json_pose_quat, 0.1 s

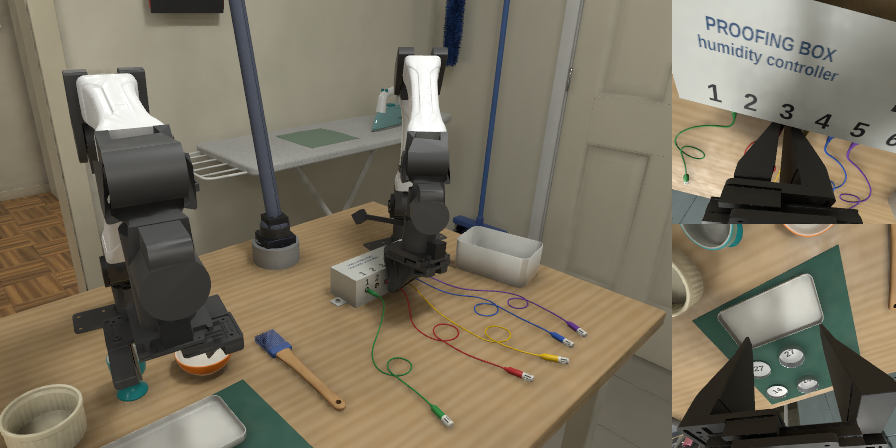R 397 -295 117, -2 5 -100, 3 100 4, 75. L 252 126 25, 6 -13 -99, -20 97 -14, 7. Camera 912 -368 494, -80 45 -39, 49 87 0
{"right": {"position": [0.397, -0.295, 0.117], "rotation": [0.012, -0.017, -1.000, -0.022], "gripper": 0.075}, "left": {"position": [0.252, 0.126, 0.025], "rotation": [0.023, -0.102, 0.992, -0.066], "gripper": 0.007}}

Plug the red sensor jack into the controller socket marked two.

{"left": {"position": [0.266, 0.129, 0.026], "rotation": [0.050, -0.107, 0.991, -0.062], "gripper": 0.000}}
